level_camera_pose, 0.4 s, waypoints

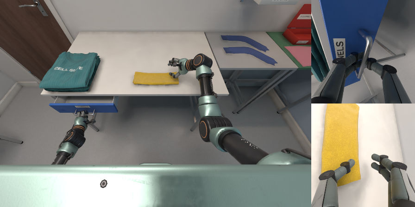R 101 535 596, -53 65 54, -1 -64 77, 39, tips 0 -28 146, 12 28 147, -12 27 147. L -459 697 352, -27 46 85, 14 89 -43, 0, tips 0 5 143, 12 1 142, -12 -4 144. Base. Head 0 58. Camera 1409, 0 85 53, 100 0 0
R525634399447565554499436577039t500500500i500500500m500500500 L385674338473546585514589457000t500500500i500500500m500500500 B500500500 E500500

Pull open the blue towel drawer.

R525634399447565554499436577038t500501500m500499500 L386674304473546585515589456000t500480488i500508496m500514493
